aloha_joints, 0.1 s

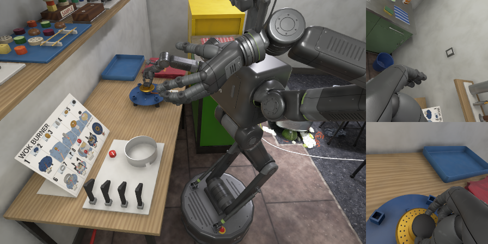R joints -36 33 51 115 30 -68 62, 237 -617 129, 35 10 -93, 25 -97 -1, 24, tips 14 20 124, 14 73 125, 6 45 63, -10 43 56, -22 42 50. L joints 17 125 31 124 -80 50 -28, 378 216 684, 68 -72 -16, -63 -68 37, 96, tips 15 12 123, 21 -106 124, 4 -106 125, -13 -107 122, -28 -104 102. Torso joints 381. Base. Camera 527 593 901, -30 -67 -68, -91 42 -1
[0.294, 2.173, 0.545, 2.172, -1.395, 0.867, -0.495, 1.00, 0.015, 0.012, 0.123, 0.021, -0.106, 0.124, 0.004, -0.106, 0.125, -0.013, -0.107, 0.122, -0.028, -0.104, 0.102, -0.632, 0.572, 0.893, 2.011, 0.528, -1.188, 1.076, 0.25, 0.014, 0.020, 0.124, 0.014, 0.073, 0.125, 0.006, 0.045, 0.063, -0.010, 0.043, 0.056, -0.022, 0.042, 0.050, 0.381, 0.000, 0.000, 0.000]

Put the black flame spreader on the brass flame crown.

[0.294, 2.173, 0.545, 2.172, -1.395, 0.867, -0.495, 1.00, 0.015, 0.012, 0.123, 0.021, -0.106, 0.124, 0.004, -0.106, 0.125, -0.013, -0.107, 0.122, -0.028, -0.104, 0.102, -0.634, 0.572, 0.896, 2.015, 0.530, -1.191, 1.076, 0.26, 0.014, 0.019, 0.124, 0.014, 0.074, 0.125, 0.006, 0.045, 0.062, -0.011, 0.043, 0.056, -0.021, 0.041, 0.051, 0.381, 0.000, 0.000, 0.000]
